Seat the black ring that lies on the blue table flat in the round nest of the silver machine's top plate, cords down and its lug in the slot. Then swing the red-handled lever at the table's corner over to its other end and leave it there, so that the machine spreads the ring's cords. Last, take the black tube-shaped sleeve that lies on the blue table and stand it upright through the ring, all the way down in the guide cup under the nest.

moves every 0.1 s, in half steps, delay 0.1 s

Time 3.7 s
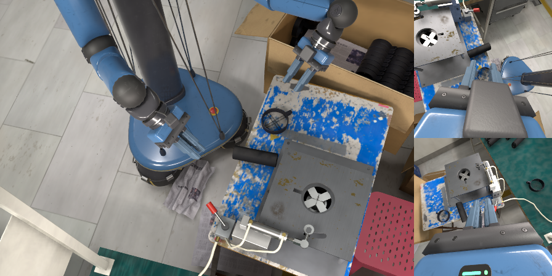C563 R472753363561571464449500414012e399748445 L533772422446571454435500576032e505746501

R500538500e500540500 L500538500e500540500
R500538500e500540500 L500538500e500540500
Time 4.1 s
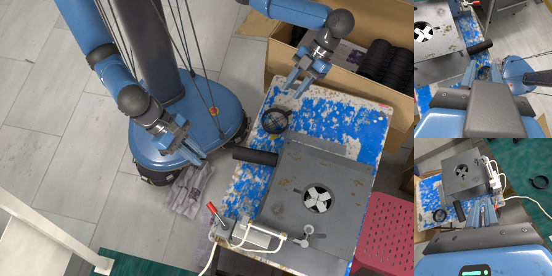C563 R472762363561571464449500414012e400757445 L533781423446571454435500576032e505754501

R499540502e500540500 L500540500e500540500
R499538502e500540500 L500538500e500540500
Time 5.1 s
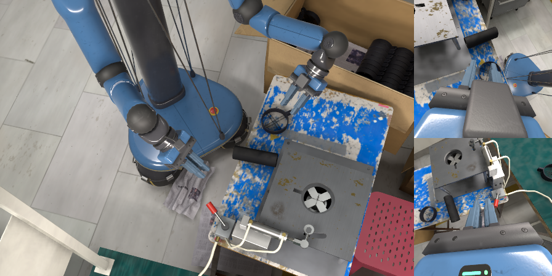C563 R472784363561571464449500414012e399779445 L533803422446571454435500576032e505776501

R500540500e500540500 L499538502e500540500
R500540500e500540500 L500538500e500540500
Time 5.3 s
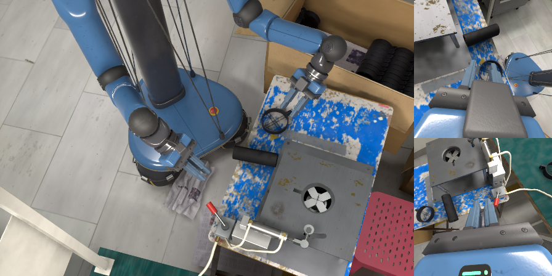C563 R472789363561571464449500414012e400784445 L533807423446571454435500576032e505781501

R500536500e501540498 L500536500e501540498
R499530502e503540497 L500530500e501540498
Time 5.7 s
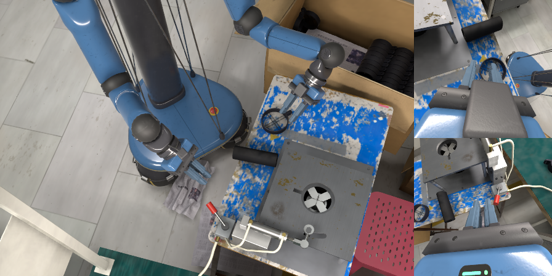C563 R472795363561571464449500414012e400792445 L533814422446571454435500576032e505789501

hold
hold
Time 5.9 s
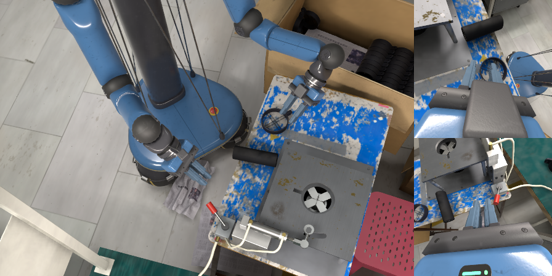C563 R472795363561571464449500414012e400792445 L533814422446571454435500576032e506790500

hold
L499504502
L498508499
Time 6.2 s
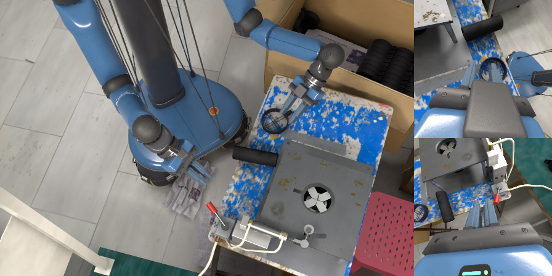C563 R472796363561571464449500414012e400792445 L533814423446571454435500576032e505790501

L495516496
L492526493
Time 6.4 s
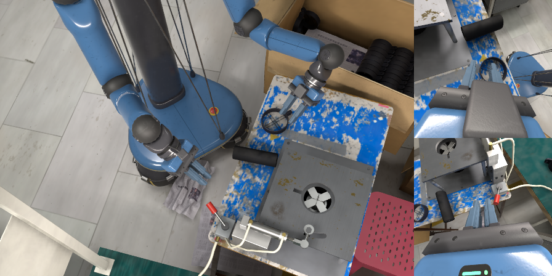C563 R472796363561571464449500414012e400792445 L533815422446571454435500576032e505790501

L489534491
L488540489
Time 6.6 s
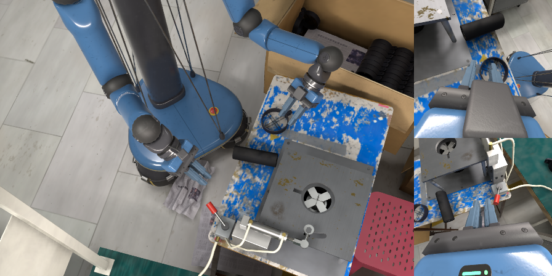C563 R472796363561571464449500414012e400792445 L532819421446571454435500576032e504790501

L491540492
L494534495
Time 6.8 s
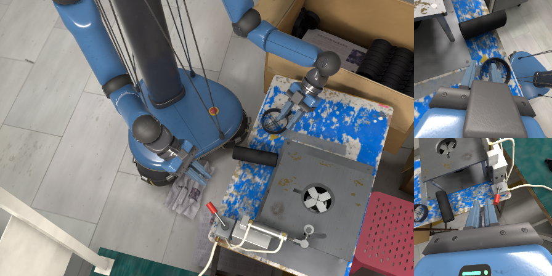C563 R472796363561571464449500414012e400792445 L531823420446571454435500576032e504790501

L497526497500500500468
L498518499
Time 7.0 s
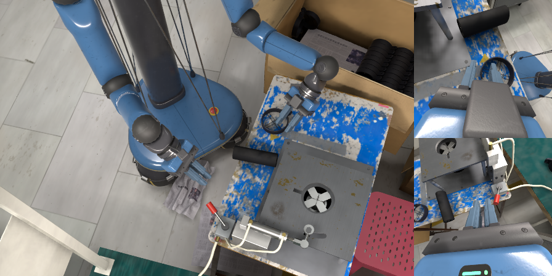C563 R472796363561571464449500414012e400792445 L530827420446571454435500576032e503790501

L500510500
L500504500
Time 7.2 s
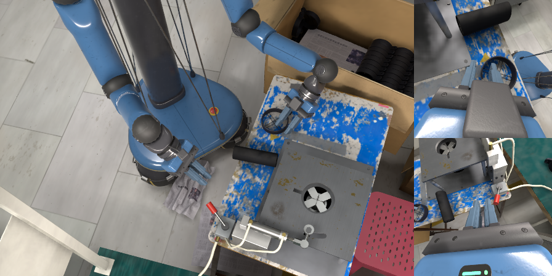C563 R472796363561571464449500414012e400792445 L530828420446571454435500576031e503790501

hold
hold
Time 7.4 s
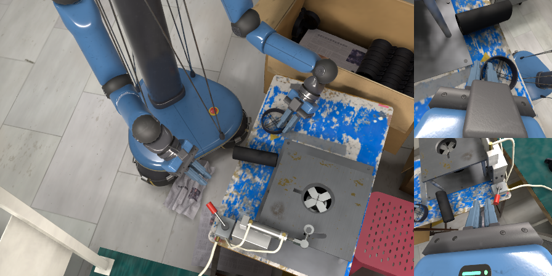C563 R472796363561571464449500414012e400792445 L530829420446571454435500576009e503790501

hold
hold
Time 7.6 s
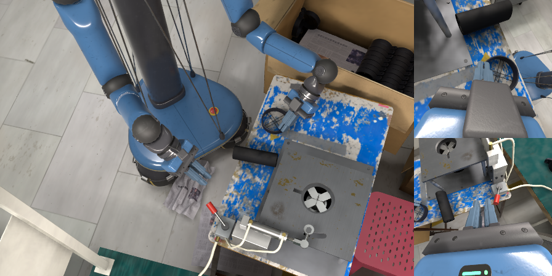C563 R472796363561571464449500414012e400792445 L530829420446571454435500576002e503790501

hold
L500490500
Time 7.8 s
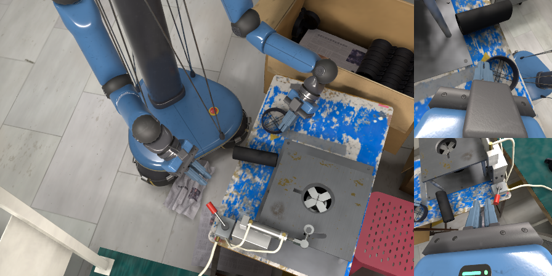C563 R472796363561571464449500414012e400792445 L530829420446571454435500576002e503790501

L500476497500498500500
L504460490500490500500
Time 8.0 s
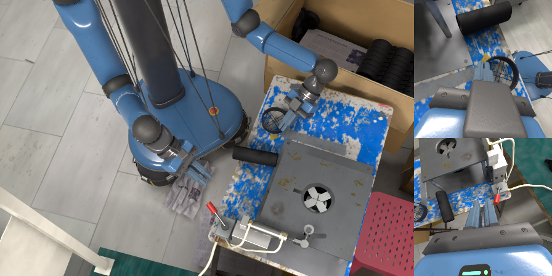C563 R472796363561571464449500414012e400792445 L530826419447571454435500576002e503790501

L506446481500480500500
L511434472500464500500
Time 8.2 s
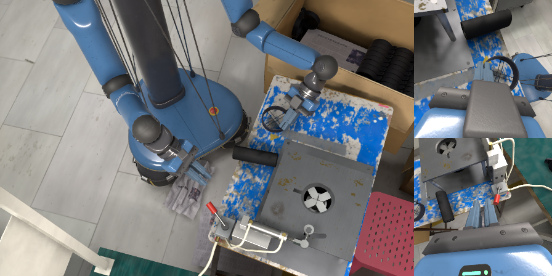C563 R472796363561571464449500414012e400792445 L531822418449571451431500573002e503790501

L516428464500448500500
L520426456498436499500
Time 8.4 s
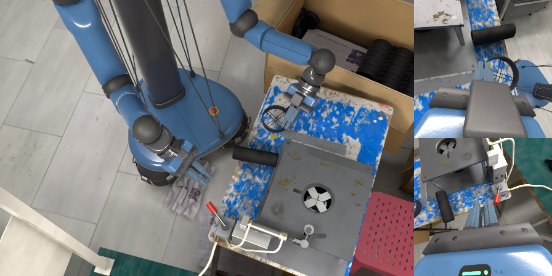C563 R472796363561571464449500414012e400792445 L533813413461571442417500556002e501791502

L522428453498428499500
L527434451498426499500
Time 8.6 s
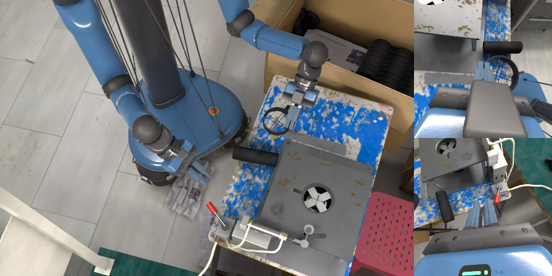C563 R472796363561571464449500414012e400792445 L535805408478571433405501532002e498792502

L528444450498426499500
L529460446500424500500
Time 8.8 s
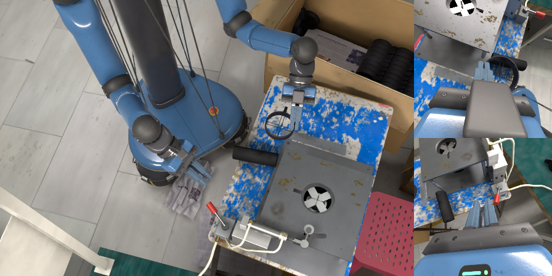C563 R472796363561571464449500414012e400792445 L538799403498571430400502505002e496792501

L530474441500424500500
L533488438498424499500
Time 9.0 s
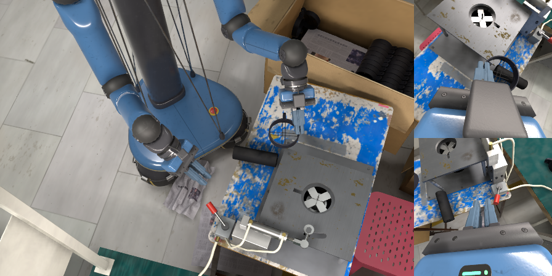C563 R472796363561571464449500414012e400792445 L541796396518571432403502476002e495791497

L533498438500424497500
L530500439501426498500
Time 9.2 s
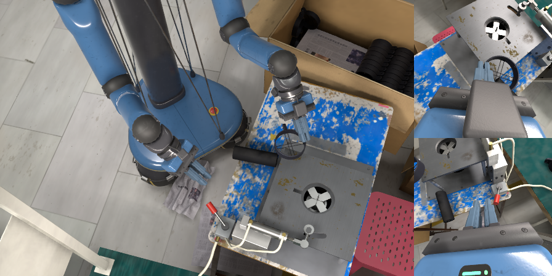C563 R472796363561571464449500414012e400792445 L545795389537571440414502450002e494789490

L529500440502426501500
L529502443502424501500
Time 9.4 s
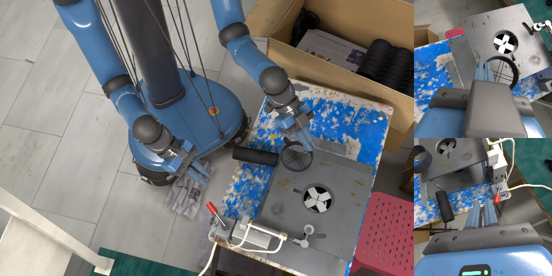C563 R472796363561571464449500414012e400792445 L548795383552571452431502428002e493784480

L526504443503428500500
L522506448501440498500
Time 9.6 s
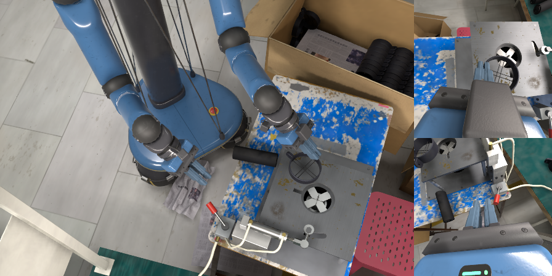C563 R472796363561571464449500414012e400792445 L550795378561571465448502415002e493781474

L518508452501454498500
L514512459502468501500
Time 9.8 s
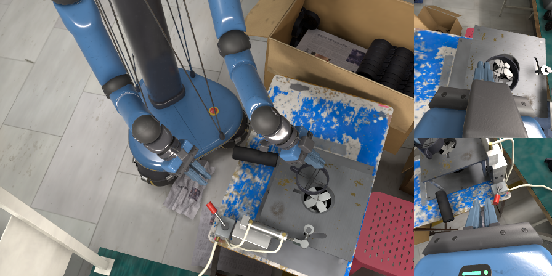C563 R472796363561571464449500414012e400792445 L553796370569570481470503405002e494767459

L512514465502482501500
L510514477502492501500
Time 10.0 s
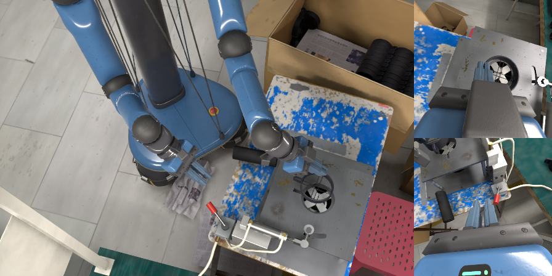C563 R472796363561571464449500414012e400792445 L554798366570570486477504403002e495759452

L506510484
L504506493
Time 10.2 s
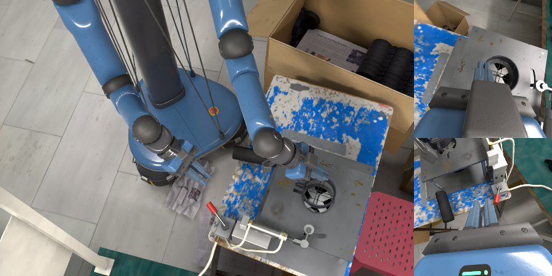C563 R472796363561571464449500414012e400792445 L555799364570571488478504402002e496755450

hold
hold
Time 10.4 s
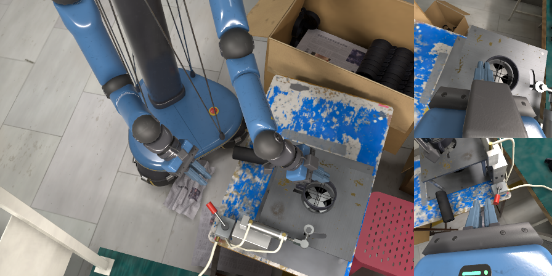C563 R472796363561571464449500414012e400792445 L555799364569571487478504402002e496755449

L499500502
hold
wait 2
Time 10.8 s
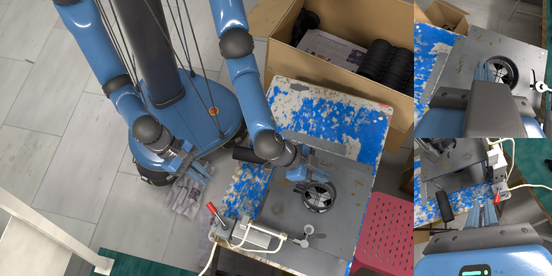C563 R472796363561571464449500414012e400792445 L555799364569571487478504402002e496755449

hold
L500502500
L498504499
L498506499500498500500
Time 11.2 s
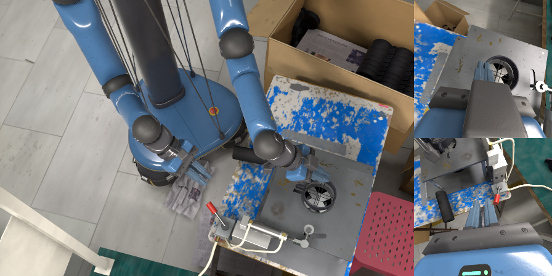C563 R472796363561571464449500414012e400792445 L555800364569571487478504402002e496754449

L498508499
L498508499500498500500
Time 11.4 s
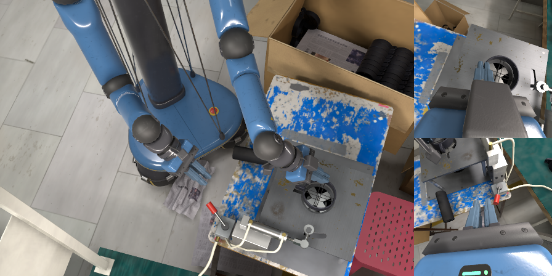C563 R472796363561571464449500414012e400792445 L555801364569571488479504402002e496753449

L498508499
L498508499
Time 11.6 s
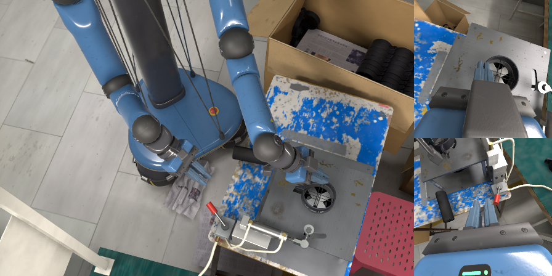C563 R472796363561571464449500414012e400792445 L555802364570571489480504402002e496753448

L498508499
L498508499500498500500
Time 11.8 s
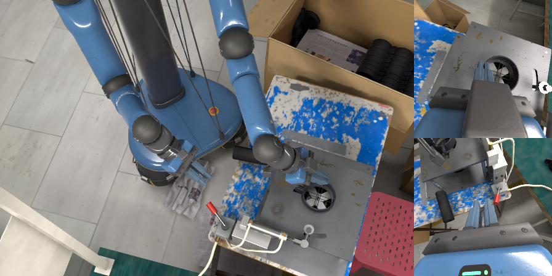C563 R472796363561571464449500414012e400792445 L555803364570571489480504402002e496752448

L500508500
L500510500
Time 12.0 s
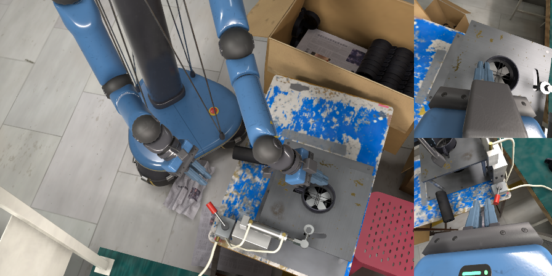C563 R472796363561571464449500414012e400792445 L555804363570571489481504402002e496751447

L500510500
L500508500
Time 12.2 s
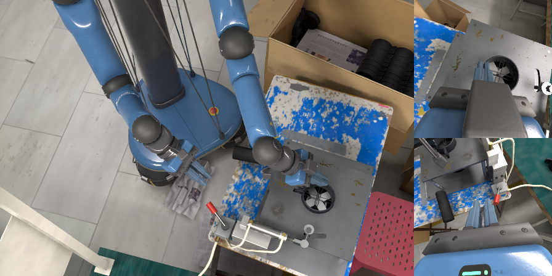C563 R472796363561571464449500414012e400792445 L555805363570571489481504402002e496751447

L500508500
L500506500
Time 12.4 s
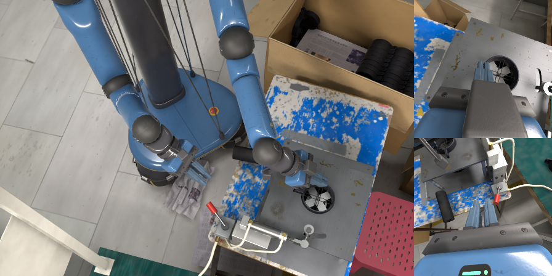C563 R472796363561571464449500414012e400792445 L555806363570571489481504402002e496750446

L499504502
hold
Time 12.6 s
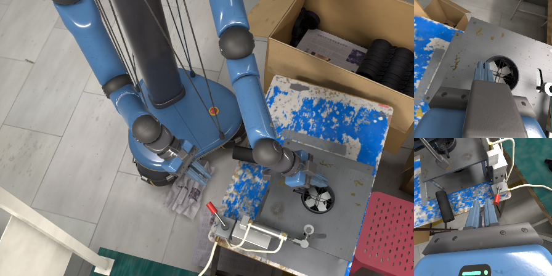C563 R472796363561571464449500414012e400792445 L555806363570571489481504402002e496750446

hold
L500500500500500500500
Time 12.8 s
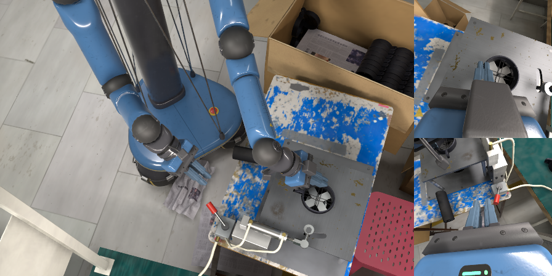C563 R472796363561571464449500414012e400792445 L555806363570571489481504402002e496750446

hold
hold
hold
L500500500500500500520
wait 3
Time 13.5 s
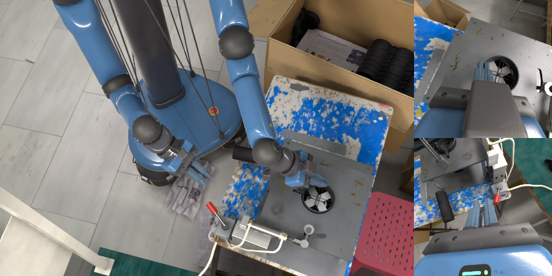C563 R472796363561571464449500414012e400792445 L555806363570570489481504402002e496750446

hold
hold
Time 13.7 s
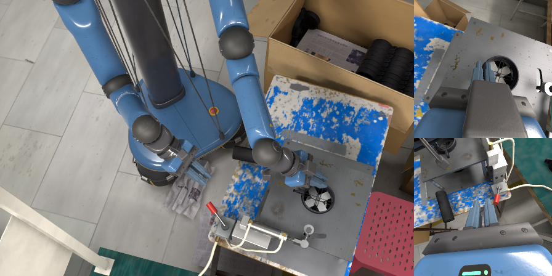C563 R472796363561571464449500414012e400792445 L555806363570571489481504402021e496750446

R502502501 L500498500
R508508497 L499492502
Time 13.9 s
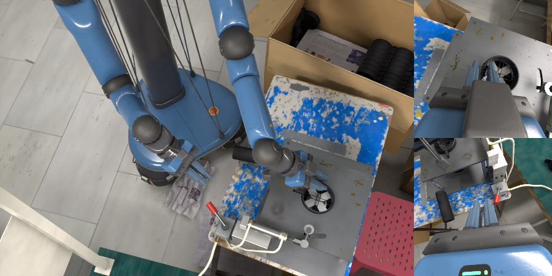C563 R472796363561571464449500414012e400792445 L555806363570571489481504402022e496750446

R516518490500498500500 L493484505503502500500
R530532484 L483470507506506500500
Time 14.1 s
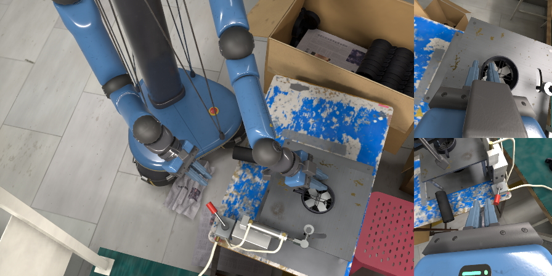C563 R473797363561571465450500414012e401792444 L555805364570571489480504402022e496751447

R540544479 L474458512513514498540
R542554476 L462456520527528497540
